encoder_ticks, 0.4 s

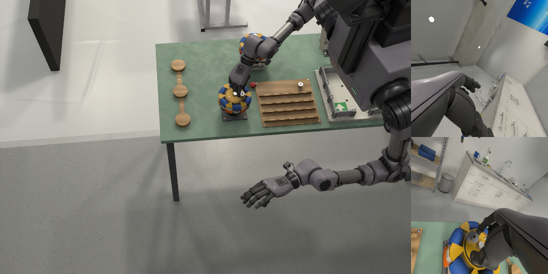R joints -38 46 124 46 -42 -17, 295 -346 956, 0 0 -100, 81 59 1, 18, tips 15 25 124, 23 73 126, 5 43 74, -11 40 66, -27 38 60. L joints -18 8 125 158 25 -167, 485 217 1096, 72 25 -65, -69 13 -71, 96, tips 15 12 123, 26 -105 124, 5 -106 125, -16 -106 122, -40 -102 103. Torso joints 632. Base. Camera 877 717 2556, -19 -48 -86, -94 35 1
1612,2576,3463,2568,1572,1858,18,15,25,124,23,73,126,5,43,74,-11,40,66,-27,38,60,1842,2140,3472,3851,2332,147,96,15,12,123,26,-105,124,5,-106,125,-16,-106,122,-40,-102,103,632,0,0,2048

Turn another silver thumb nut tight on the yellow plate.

1690,2499,3446,2562,1481,1816,14,15,26,124,22,64,124,5,43,74,-11,40,66,-27,38,59,1842,2137,3471,3851,2330,145,96,15,12,123,26,-105,124,5,-106,125,-16,-106,122,-40,-102,103,632,0,0,2048
